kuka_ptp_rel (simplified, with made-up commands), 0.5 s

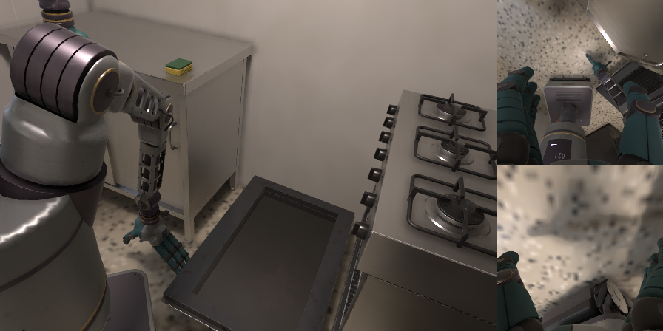R joints 32 108 -8 60 102 -9 3, 497 -306 117, 1 2 -100, -70 -72 -3, 202, tips 0 -151 212, 37 164 206, 0 164 206, -37 164 206. L joints -38 52 -15 95 -8 44 124, 640 -127 852, 0 0 -100, 0 -100 0, 202, tips 0 120 232, 37 -117 234, 0 -117 234, -37 -117 234. Torso joints 18. Camera -567 -277 1386, 74 -32 -58, -34 -94 8

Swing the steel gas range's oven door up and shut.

R: PTP_REL {A1 13.41, A2 7.31, A3 10.53, A4 -12.92, A5 1.94, A6 -6.06, A7 -21.19}
